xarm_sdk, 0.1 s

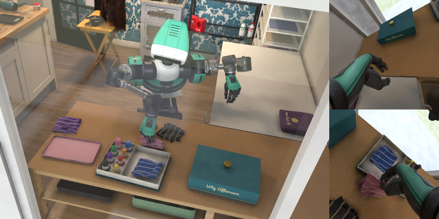R 675 -188 903, -30 15 -94, 84 -43 -34, 0, tips 16 43 122, 23 56 124, 7 56 124, -10 43 56, -22 42 51. L 493 278 989, -1 -1 -100, -100 -8 1, 24, tips 15 -27 124, 24 -66 125, 6 -66 125, -10 -40 66, -22 -39 59. Base. Camera 1880 -451 1993, -78 20 -59, 20 98 7
right.set_servo_cartesian([675.0, -187.7, 903.2, -160.3, 0.1, 63.1])
right.set_gripper_position(0)
right.move_thumb(16.0, 42.5, 122.3)
right.move_index(23.3, 56.1, 124.2)
right.move_middle(6.5, 55.9, 124.2)
right.move_ring(-9.9, 42.7, 56.2)
right.move_little(-21.9, 42.0, 51.2)
left.set_servo_cartesian([492.6, 277.7, 989.4, 179.4, -0.3, -85.7])
left.set_gripper_position(212)
left.move_thumb(15.5, -27.3, 124.3)
left.move_index(24.0, -66.0, 125.5)
left.move_middle(6.3, -66.5, 125.0)
left.move_ring(-9.8, -40.0, 66.0)
left.move_little(-21.6, -39.4, 59.4)
base.move(0.0, 0.0, 0.0)

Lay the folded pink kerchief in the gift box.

right.set_servo_cartesian([693.6, -199.1, 895.9, -160.0, 0.0, 63.1])
right.move_thumb(17.4, 58.3, 115.2)
right.move_index(22.2, 48.0, 120.9)
right.move_middle(5.8, 47.0, 119.9)
right.move_ring(-9.9, 42.8, 56.0)
right.move_little(-21.4, 41.8, 51.6)
left.set_servo_cartesian([492.6, 277.9, 989.8, 179.3, -0.3, -85.6])
left.set_gripper_position(216)
left.move_thumb(15.5, -27.4, 124.3)
left.move_index(24.4, -65.5, 125.7)
left.move_middle(6.2, -67.3, 125.4)
left.move_ring(-9.8, -40.2, 66.5)
left.move_little(-21.4, -39.2, 58.8)
base.move(0.1, 0.0, 0.0)
